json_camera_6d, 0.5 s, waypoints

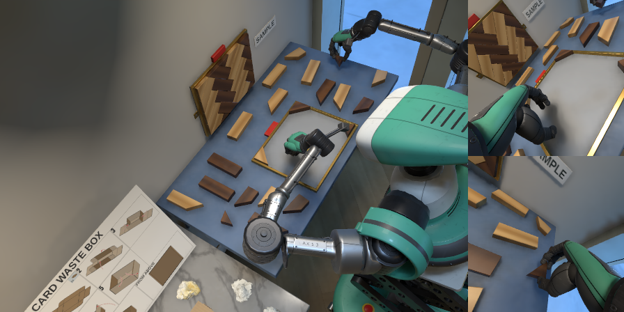R 413 -388 1603, 15 57 81, -71 -51 49, 23, tips 15 28 124, 24 68 126, 6 64 124, -10 41 57, -22 42 51. L 227 -3 1359, 15 56 81, 51 66 -55, 43, tips 15 -18 124, 23 -76 126, 6 -76 125, -10 -40 66, -22 -40 59. Base. Camera 1990, -14 -57 -81
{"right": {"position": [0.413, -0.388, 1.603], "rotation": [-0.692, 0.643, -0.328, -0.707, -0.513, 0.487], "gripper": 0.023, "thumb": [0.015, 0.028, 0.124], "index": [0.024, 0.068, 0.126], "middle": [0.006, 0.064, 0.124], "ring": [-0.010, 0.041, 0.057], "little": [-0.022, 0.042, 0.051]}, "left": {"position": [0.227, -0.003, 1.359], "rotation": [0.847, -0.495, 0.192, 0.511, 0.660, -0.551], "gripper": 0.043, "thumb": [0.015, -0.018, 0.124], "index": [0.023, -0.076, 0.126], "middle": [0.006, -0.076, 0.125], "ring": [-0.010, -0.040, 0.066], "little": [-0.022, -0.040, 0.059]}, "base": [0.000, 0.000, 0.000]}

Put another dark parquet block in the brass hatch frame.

{"right": {"position": [0.335, -0.309, 1.548], "rotation": [-0.836, 0.508, -0.207, -0.529, -0.647, 0.549], "gripper": 0.008, "thumb": [0.015, 0.041, 0.121], "index": [0.022, 0.058, 0.123], "middle": [0.006, 0.060, 0.123], "ring": [-0.010, 0.044, 0.055], "little": [-0.022, 0.042, 0.051]}, "left": {"position": [0.100, 0.077, 1.323], "rotation": [0.963, -0.270, 0.022, 0.230, 0.776, -0.587], "gripper": 0.043, "thumb": [0.015, -0.019, 0.124], "index": [0.023, -0.076, 0.126], "middle": [0.006, -0.076, 0.125], "ring": [-0.010, -0.040, 0.066], "little": [-0.021, -0.039, 0.060]}, "base": [0.000, 0.000, 0.000]}
